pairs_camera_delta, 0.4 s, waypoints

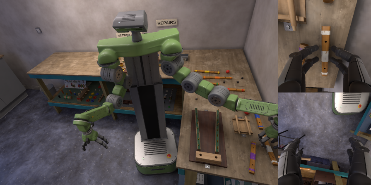R -283 348 1081, 15 77 62, 99 -13 -8, 126, tips 18 -74 147, 18 74 147, -18 74 147, -18 -74 147. L 732 290 936, 16 76 63, 97 2 -26, 32, tips 18 24 146, 18 -24 147, -18 -24 147, -18 24 146. Base. Camera 955, -15 -77 -62

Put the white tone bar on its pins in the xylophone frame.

R: position x=+0 y=+0 z=+0 rotation rx=+0.0 ry=+0.0 rz=+0.0 | L: position x=+1 y=+19 z=+11 rotation rx=-0.1 ry=+0.1 rz=+0.0 grip=-14 thumb thumb_x=+0 thumb_y=-5 thumb_z=+0 index index_x=+0 index_y=+8 index_z=+0 middle middle_x=+0 middle_y=+8 middle_z=+0 ring ring_x=+0 ring_y=-8 ring_z=+0
